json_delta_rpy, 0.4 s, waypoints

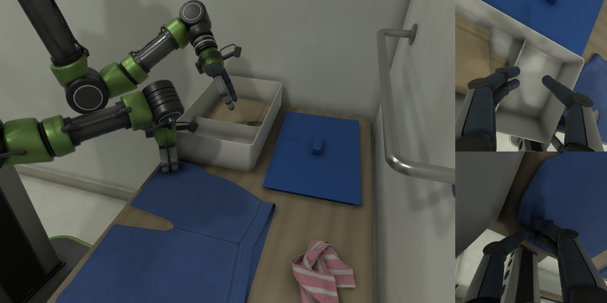R 356 281 18, 0 0 -100, 68 -73 0, 0, tips 0 -7 145, 12 7 146, -12 9 146. L 447 470 142, 42 5 -90, 43 -89 15, 35, tips 0 27 146, 12 -26 147, -12 -26 147. Base. Camera 810 -286 574, -36 73 -58, 90 44 -1

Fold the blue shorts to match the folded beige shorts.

{"right": {"position": {"x": 0.9, "y": -1.2, "z": 4.3}, "rotation": {"roll": 1.0, "pitch": 0.1, "yaw": -1.0}, "thumb": {"thumb_x": 0.0, "thumb_y": 32.7, "thumb_z": -22.4}, "index": {"index_x": 0.0, "index_y": -26.4, "index_z": -14.7}, "middle": {"middle_x": 0.0, "middle_y": -27.2, "middle_z": -14.8}}, "left": {"position": {"x": 3.2, "y": -1.2, "z": -0.3}, "rotation": {"roll": 0.4, "pitch": 1.4, "yaw": -0.5}, "grip": 0.18, "thumb": {"thumb_x": 0.0, "thumb_y": -4.4, "thumb_z": -1.1}, "index": {"index_x": 0.0, "index_y": 3.3, "index_z": -1.2}, "middle": {"middle_x": 0.0, "middle_y": 3.3, "middle_z": -1.2}}, "base": {"forward": 0.0, "left": -0.2, "turn_left": 0.0}}
